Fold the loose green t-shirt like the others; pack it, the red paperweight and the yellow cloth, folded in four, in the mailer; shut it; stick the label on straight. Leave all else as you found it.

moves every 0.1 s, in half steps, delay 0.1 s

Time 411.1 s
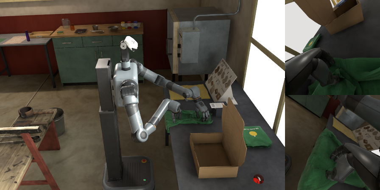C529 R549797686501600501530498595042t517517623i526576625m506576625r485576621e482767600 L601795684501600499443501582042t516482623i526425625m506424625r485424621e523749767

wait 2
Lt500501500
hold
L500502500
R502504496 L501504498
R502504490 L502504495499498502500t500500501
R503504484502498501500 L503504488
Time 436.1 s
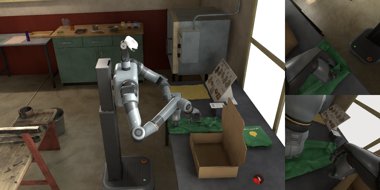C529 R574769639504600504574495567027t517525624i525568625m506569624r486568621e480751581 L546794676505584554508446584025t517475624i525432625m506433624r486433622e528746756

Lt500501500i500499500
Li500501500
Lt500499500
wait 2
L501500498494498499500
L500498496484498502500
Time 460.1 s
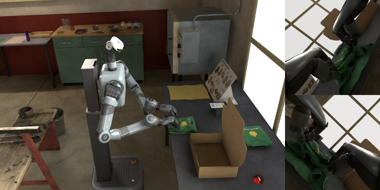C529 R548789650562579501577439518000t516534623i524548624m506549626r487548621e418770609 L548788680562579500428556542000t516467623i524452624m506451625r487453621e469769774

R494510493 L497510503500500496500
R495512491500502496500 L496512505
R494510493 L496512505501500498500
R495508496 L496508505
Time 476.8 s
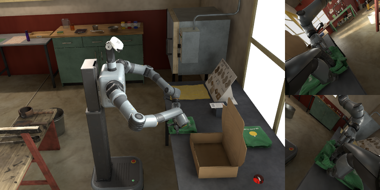C529 R549797649500599514499486599024t517526624i525567626m506567625r486564621e480725577 L549796683500598478500522598022t516474624i525437626m506433625r486437621e499734785

R501508503506500501500t500506500i499491499m500494500r501494500 L500508496488500501500t500493499i499508499r500505500
R502508501508500501500t500507500i499491499m500494500r501494500 L501510498488500501500t500493499i499507499m500506499r500506500
R502508501511500500500t500507499i499492499m500494499r501494499 L501510498491500500500t500494499i499507499m500506499r501506500
R500508500511500500500t501508499i499492499m500494499r501494499 L500510496t500494500i499507499m500506500r501506500
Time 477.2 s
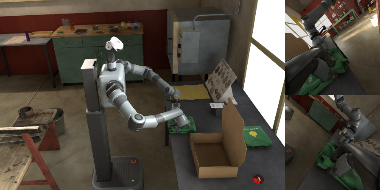C529 R549797650500598519499481598013t516531624i525560626m506561625r487557622e479726577 L549796682500596470500530596010t517468624i524445625m506438625r487443621e497737785

R500508500511500500500t501507499i499492499m500494499r501494500 L500510496499500502500t500499500i500504499r501507499
R502510501t501507500i499492499m500495500r500495500 L500510496i500502499m500506499r501507499
Rt501502500i500497499m500495500r500495500 Lm500507499
Rt501502499i500498498m500494499 L500510500m500506499
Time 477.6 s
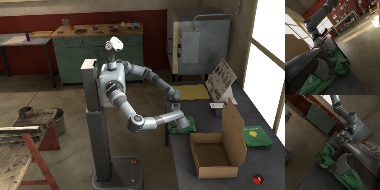C529 R549797651500597526499474597004t516535625i524556626m506556625r487551622e478728577 L549795681500595468500532595007t516469625i524449625m506442625r487449622e497738785

R500508500m500493499 L502510501m500504500
Rt501507499i500495499m500498499 Lt502482495i499510496m500505497
Rt502520494i499486496m500495497r500499499 Lt503469489i499517493m500508496
Rt504531488i498480493m500492495 Lt505461483i498521490m500511494
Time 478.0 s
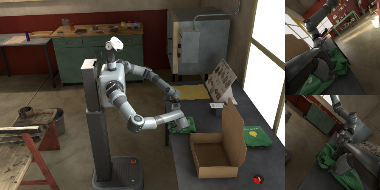C529 R549797651500597526499474597004t516534625i524555625m506554626r487548622e478728577 L549795681500595468500532595006t516470625i524451624m506445626r487451622e497738785

Rt505538482i498476489m500488494 Lm500510495
Ri498477489 L501508503
hold
Lt506463483m500510495
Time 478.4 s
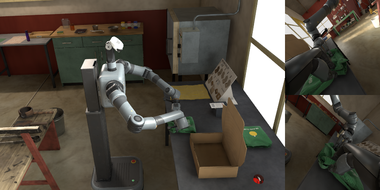C529 R549797651500597526499474597001t516536625i524553626m506555626r487549622e478728577 L549795681500595468500532595003t516467624i524450625m506446624r487451622e497738785

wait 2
R502504501 L502506501
R502500501 L502500501
R503492499 L504494502
R503484499t506537482 L504488502
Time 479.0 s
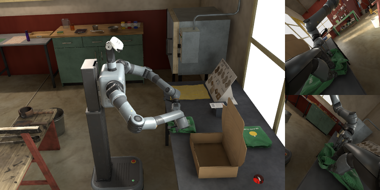C529 R549796651500597526499474597001t516536625i524553626m506555626r487549621e478728577 L549795681500595469500531595002t516467624i524450625m506446624r487451622e497738785

R503480499 L502482501
R502478501 L502480501
R502482501 L502484501
R502488501 L501488498
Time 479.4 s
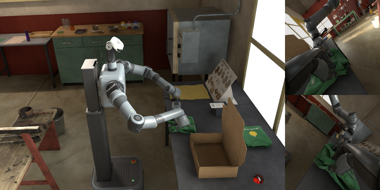C529 R550792651500597525499475597001t516536625i524553626m506555626r487549621e478726577 L549791681499595469500531595002t516467624i524450625m506447624r487452621e497736786

R500494500502500501500 L501494498
hold
R500500500
hold
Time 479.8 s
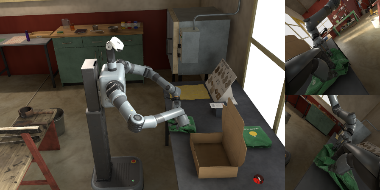C529 R550791651499596526499474596001t516536625i524553626m506555626r487549621e478726576 L550790681499595469500531595002t516467624i524450625m506447624r487452621e497735786

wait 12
R500494500 L502494501
R502488501498500499500 L504488502503500499500
R506482501 L506482501504500500500
R508478501496500498500 L507478499504500500500
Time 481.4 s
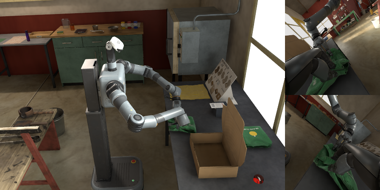C529 R550789651500597526499474597001t516536625i524553626m506555626r487549621e478725576 L550789681499595470500530595002t516467624i524450625m506447624r487452621e498734786

R509474500 L507476499507500499500
R506474501497500501500 L507474499507500499500
R506474501497502501500 L507474499504500500500
R508474501 L506476501504500500500
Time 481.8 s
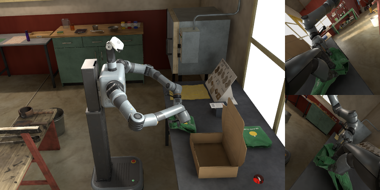C529 R552785651500597524499476597001t516536625i524553626m506555626r487548621e479723576 L552784681500596474500526596002t516467624i524450625m506447624r487452621e500731785

R508474501496500498500 L508474501507500499500e512474497
R506476501 L509476500
R504482500497500501500 L507480499504500500500
R504486500 L503486499
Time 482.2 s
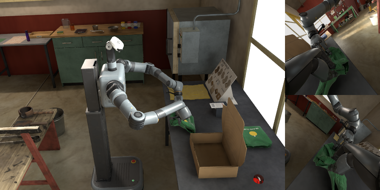C529 R554779651500598521500479598001t516536625i524553626m506555626r487548621e480720576 L554778681500597478500522597002t516467624i524450625m506447624r487452621e502726785

L503492499503500499500
hold
hold
hold
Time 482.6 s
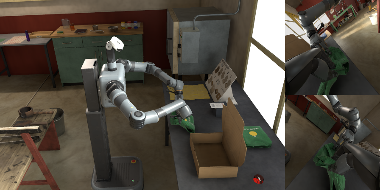C529 R554777651500598521500479598001t516536625i524553626m506555626r487548621e480720576 L554777681500598479500521598002t515467624i524450625m506447624r487452621e503726784

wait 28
R499490502499500497500 L500490500
R501480503497500497500e500480496 L500480500501500498500
R502470501498500495500 L502470501502500495500
R502464501496500494500 L504464502502498495500
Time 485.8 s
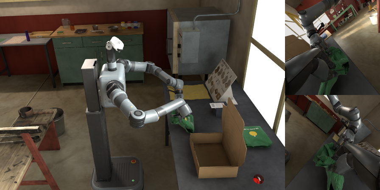C529 R555775652502598520500480598001t516536625i524553626m506555626r487548621e480718576 L554774681501598480500520598002t515467624i524450625m506447624r487452621e503725785

R503460503496500494500 L504460502502498495500
R503458503496500494500 L501460503502500495500
R499460508498498495500 L499460506502500495500
R494462513498498495500 L497460512502500495500
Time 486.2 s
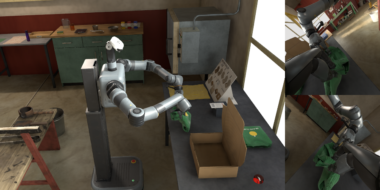C529 R555765652507598517498483598001t516536625i524553626m506555626r487548621e480714575 L555765682506598482500518598002t515467624i524450625m506447624r487452621e503720786

R491462516500500496500 L491462516501500494500
R488462517501500494500 L488464517501500494500e490476522
R487466518501500494500 L487466518500500496500
R487466520500500496500 L487466518500500496500
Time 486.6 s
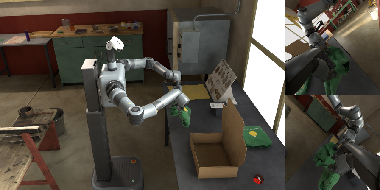C529 R554758655510598517497483598001t516536625i524553626m506555626r487548621e479711574 L553758685510598483501517598002t515467624i524450625m506447624r487452621e502717790

R486468522500500496500 L487470520
R484470521 L483470523500500496500
R481472522500500496500 L482470525
R480472524 L480472524501502498500
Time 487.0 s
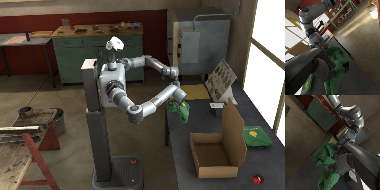C529 R551752660513598517497483599001t516536625i524553626m506555626r487548621e478708573 L550751689513597482501518598002t515467624i524450625m506447624r487452621e498713795

R480474526 L480474524501502498500
R478476525 L479476523501500498500
R478476525501500498500e498482499 L478478525
R478476525 L478478525
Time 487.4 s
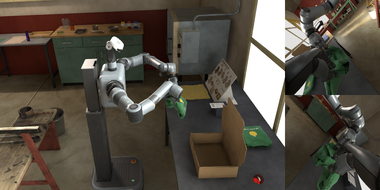C529 R546746665515597517497483599001t516536625i524553626m506555626r487548621e477706573 L546746694515597483502517598002t515467624i524450625m506447624r487452621e494710800

R476478524 L477478527501500498500
R478478525501500498500 L478476525
R478478525 L478478525
R477478527 L478478525498500499500
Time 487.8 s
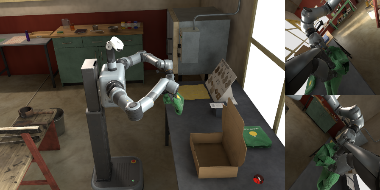C529 R541741671516597518497483598001t516536625i524553626m506555626r487548621e477703573 L541741700516597483502517598002t515467624i524450625m506447624r487452621e488706805

R477478527499498497500 L477478527
R478478525 L478478525501500498500
R480482520 L482482521e476476514
R487488514 L487488514
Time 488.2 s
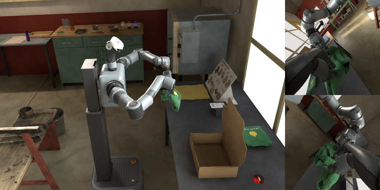C529 R536736677517597517496483599001t516536625i524553626m506555626r487548621e478701573 L536736706517597483502517598002t515467624i524450625m506447624r487452621e480701810

R492494508 L495494506
hold
L500500500
hold
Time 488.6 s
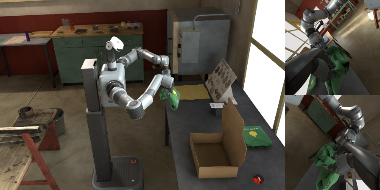C529 R535735678517597517496483598001t516536625i524553626m506555626r487548621e478701574 L535735707517597483502517598002t515467624i524450625m506447624r487452621e479700811

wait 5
R500500500
hold
hold
B500500498
B500500493
B500500485
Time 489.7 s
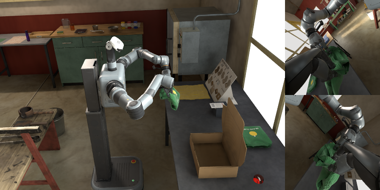C529 R535736677517597517496483598001t516536625i524553626m506555626r487548621e478701573 L535735707517597483502517598002t515467624i524450625m506447624r487452621e480700811

B500500476
R499500497 B500500469
R500500496500502500500 B500500463
L499498497 B500500457
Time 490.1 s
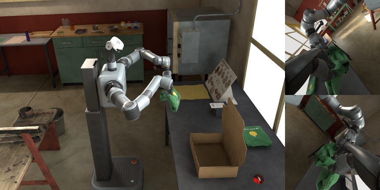C529 R534736671518597516502483599001t516536625i524553626m506555626r487548621e471701570 L536735700516597482508517598002t515467624i524450625m506447624r487452621e486700807

B500500451
B500500444
B500500439
B500500434
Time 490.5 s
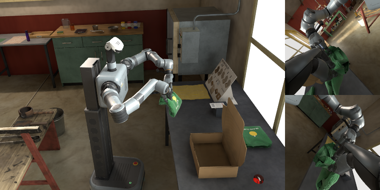C529 R530736655520597513517483597001t516536625i524553626m506555626r487548621e453701565 L536735683513597480522517596002t515467624i524450625m506447624r487452621e502700797

L499500497 B500500430
R498498499 B500500425
L500500500500502500500 B500500422
B500500419
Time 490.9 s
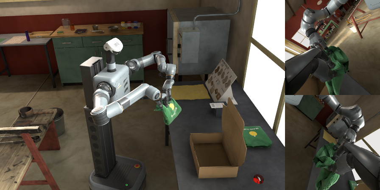C529 R518735630523597508539483590001t515536624i524553626m506555626r487548621e418700561 L531735657508597477544517588002t516466624i524449625m506447624r487452621e527701772

R498500499 B500500417
B500500415
B500500414
B500500414
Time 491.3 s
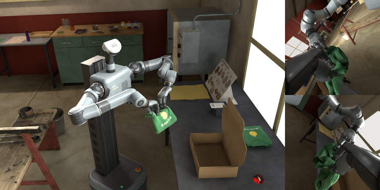C529 R500735609524597502560483578001t515536624i524552625m506555626r487548621e385700566 L518735631502597476565517574002t516466624i524449625m506447624r487452621e543701743

B500500414
B500500415
B500500418
B500500420
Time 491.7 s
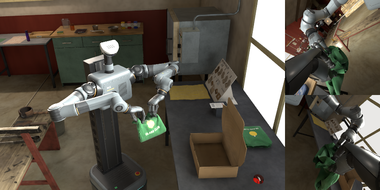C529 R476735592524597496578483560001t515536624i524552625m506555626r487548621e355700579 L500735609496597476581517556002t516466624i524449625m506447624r487452621e552701712

B500500422
B500500426
B500500431
B500500436
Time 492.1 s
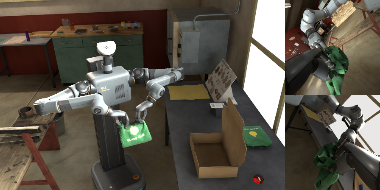C529 R455735583523597491588483543001t514536624i524552625m506555626r487548621e336700593 L481735595491597478591517538002t516466624i524449625m506447624r487452621e554701689

B500500441
B500500446
R502500501 B500500452
B500500459
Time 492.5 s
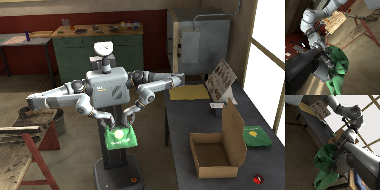C529 R432735579521597487595483525001t514536624i524552625m506555626r487548621e317700613 L461735585487597480597517519002t516466624i524449625m506447624r487452621e550701661

B500500465
B500500472
R502498501 B500500479
L502500501 B500500487
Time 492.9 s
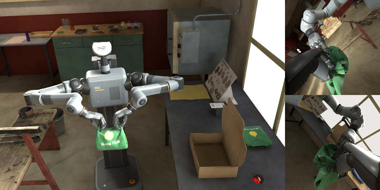C529 R422736578519597485597483516001t514536624i524552625m506555626r487548621e311700621 L451735582485597481598517510002t516466624i524449625m506447624r487452621e547701651

R504500502 L504500502
B505500499
R502500501 B515500501
B527500500
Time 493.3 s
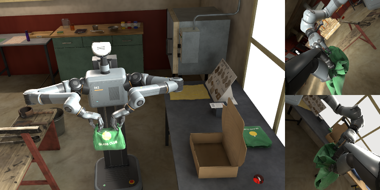C529 R420735578519597485598483514001t514536624i524552625m506555626r487548621e310701623 L449735581485597481598517508002t516466624i524449625m506447624r487452621e546701648

L500504491500498500500 B539500500
B549500500
L501502494 B557500500
B562500500
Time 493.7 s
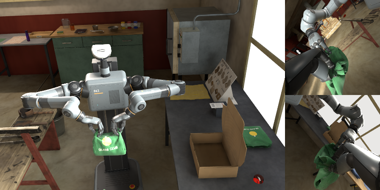C529 R422735563519597484598483514001t514536624i524552625m506555626r487548621e312701608 L450735566485597481598517509002t516466624i524449625m506447624r487452621e548700633

B565500499
B564500499
B562500499
B557500500
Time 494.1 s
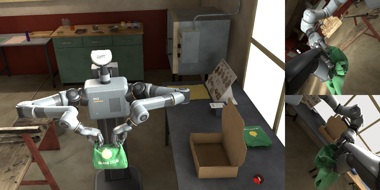C529 R425736532519597485598483514001t514536624i524552625m506555626r487548621e316701574 L454735535485597481598517509002t516466624i524449625m506447624r487452621e552700599

B550500500
B540500500
B529500500
B517500500
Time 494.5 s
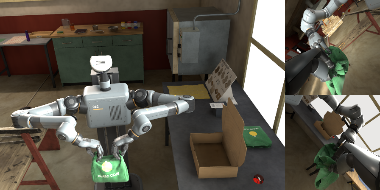C529 R428736513519597485598483514001t514536624i524552625m506555626r487548621e318701559 L456735516485597481598517509002t516466624i524449625m506447624r487452621e554700584

B507500501
B502500505
B503500512
B506500521
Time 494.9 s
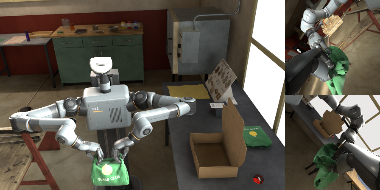C529 R429735509519597485597483514001t514536624i524552625m506555626r487548621e319701553 L457735513485597481598517509002t516466624i524449625m506447624r487452621e555700581

L504502495 B510500529
R504502495 B512500536
B515500542
B517501548
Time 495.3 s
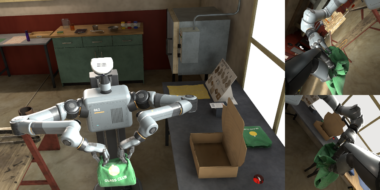C529 R438736505520597486596483521001t514536624i524552625m506555626r487548621e325701542 L466735511486597480597517517002t516466624i524449625m506447624r487452621e558700586

B519501554
R503500499500498500500 L503500499 B520501560
R503500499 B522501564
L502500501 B524502570
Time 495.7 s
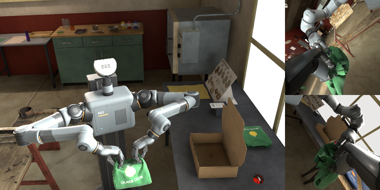C529 R458736500522597490591483537001t514536624i524552625m506555626r487548621e341701519 L485735510490597478593517531002t516466624i524449625m506447624r487452621e564700599

B526502574
B527502577
B528502579
B529502582
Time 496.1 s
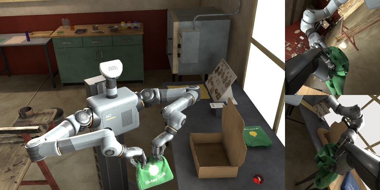C529 R486735499524597495581483556001t514536624i524552625m506555626r487548621e368701491 L511735514495597476584517551001t515466624i524449625m506447624r487452621e569700618

B529503584
B529503584
B530503585
B530503583
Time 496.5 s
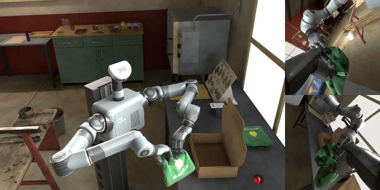C529 R523736505524597502562483576001t515536624i524552625m506555626r487548621e417701463 L542735527502597476567517572001t515466624i524450625m506447624r487452621e568700646

B529503583
B529503581
B528503578
B527502575
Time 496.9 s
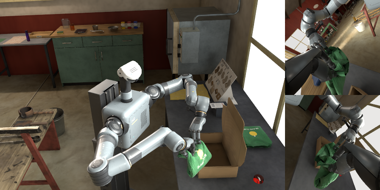C529 R549736518523597507544483588001t515536624i524552625m506555626r487548621e449701454 L563735543507597477549517585001t514466624i524450625m506447624r487452621e563700662

B525502572
Ri498477489 B524502569
B523502566
B521502560
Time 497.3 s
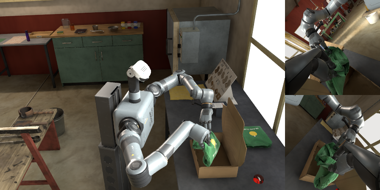C529 R572736536521597512523483596001t515536624i524552625m506555626r487548621e489701451 L580735564512597479529517594001t514466624i524450625m506447624r487452621e554700679

B519502554
B517502548
B515501542
B512501535
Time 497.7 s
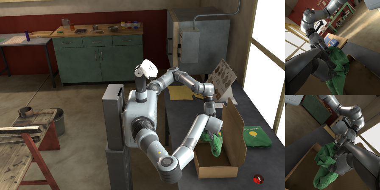C529 R587736553519597515507483598001t516536624i524553626m506555626r487548621e519701455 L590735582515597481513517598001t514466624i524450625m506447624r487452621e545700691

B510501530
B508501524
B505501516
R499500497 L499498497 B502501508
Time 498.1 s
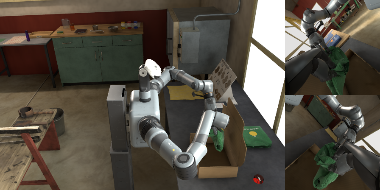C529 R594736563517597517498483599001t516537624i524553626m506555626r487548621e536701460 L594735592517597482503517598001t514466624i524450625m506447624r487452621e539700697

hold
R497498497
hold
hold
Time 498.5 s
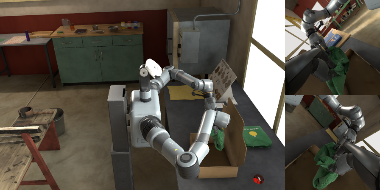C529 R594735563517597517497483598001t516537624i524553626m506555626r487548621e536701460 L594735592517597483503517598001t514466624i524450625m506447624r487452621e539700697

hold
L500500500
hold
hold
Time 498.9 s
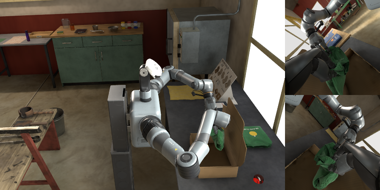C529 R594735564517597517497483599001t516537624i524553626m506555626r487548621e536701460 L594735593517597483503517598001t514466624i524450625m506447624r487452621e538700697

B500500500
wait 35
R502506501499500497500 L502506501501500498500
R504514502 L502514501
R504524502498502495500 L504524502503500497500
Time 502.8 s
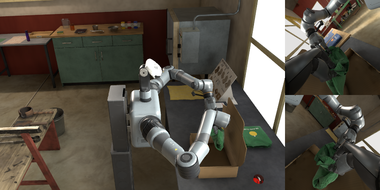C529 R594736564518597517497483599001t516537624i524553626m506555626r487548621e536701460 L594736593518597483503517599001t514466624i524450625m506447624r487452621e538701697

R505530502496502494500 L506530501504500495500
R507532503495502491500 L506532501505500494500
R506532505495502491500 L505534502505500494500
R505532502495502491500 L505532502503500493500
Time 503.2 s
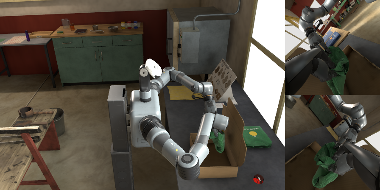C529 R596742564522596514497486599001t516536624i524553626m506555626r487548621e537703460 L596742593521597486503514599001t514466624i524450625m506447624r487452621e539702697

R505532502495502491500 L506532501502500495500
R505532502497500492500 L506534501504498495500
R505534502497500492500 L506534501504498495500
R508534501499500493500 L504532502502500495500
